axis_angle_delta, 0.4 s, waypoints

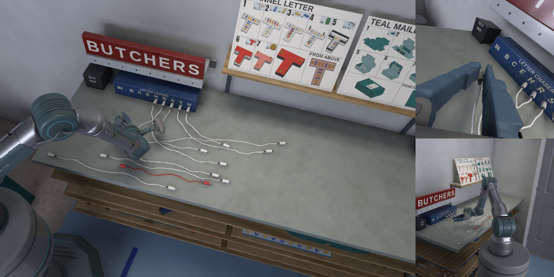R 576 -337 75, 80 48 -36, 56 -81 16, 10. Base. Camera -294 -729 1255, 57 1 -82, 12 -99 7

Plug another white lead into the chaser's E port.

position: 5.9 -4.2 -1.6; rotation: -0.02 0.03 -1.00 26.5; gripper: 0.0
base: 0.0 0.0 0.0
